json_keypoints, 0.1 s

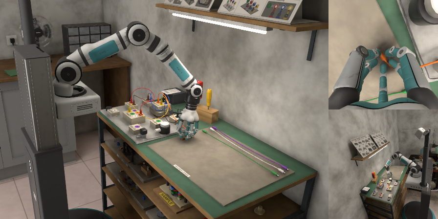R 585 -210 28, -18 -2 -98, 98 11 -18, 28, tips 0 -22 146, 21 -7 147, 13 18 147, -13 17 147, -21 -6 147. Base. Camera -353 -1459 817, 50 78 -38, 85 -53 2
{"arm": {"points": [606.9, -207.6, 146.2, 561.9, -212.3, 32.6, 608.4, -207.2, 23.9], "thumb": [0.0, -21.8, 146.4], "index": [21.1, -6.9, 147.0], "middle": [13.0, 18.0, 146.5], "ring": [-12.7, 17.3, 146.6], "little": [-20.7, -6.5, 147.0]}, "base": [0.0, 0.0, 0.000]}

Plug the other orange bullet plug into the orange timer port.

{"arm": {"points": [606.6, -207.3, 143.3, 561.6, -212.2, 29.7, 608.5, -207.0, 21.0], "index": [21.6, -6.7, 147.0], "middle": [12.8, 17.8, 146.4], "ring": [-12.4, 17.3, 147.0], "little": [-20.8, -7.1, 147.2]}}
